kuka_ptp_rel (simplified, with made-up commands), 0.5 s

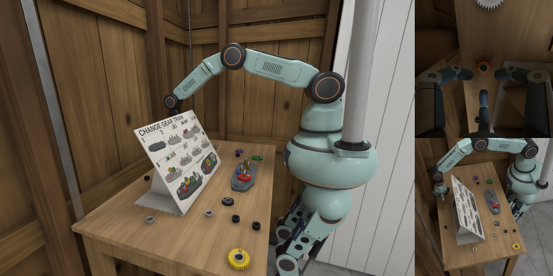R joints -4 60 64 -1 51 -148, 638 48 55, 0 0 -100, -89 46 0, 42, tips 0 -29 132, 25 14 132, -26 14 133. Torso joints 318. Base. Camera 154 897 404, 33 -90 -29, -94 -34 -2

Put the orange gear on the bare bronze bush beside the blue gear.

PTP_REL {A1 0.28, A2 3.83, A3 -0.94, A4 0.01, A5 -2.90, A6 -0.26}
GRIP(42.1)
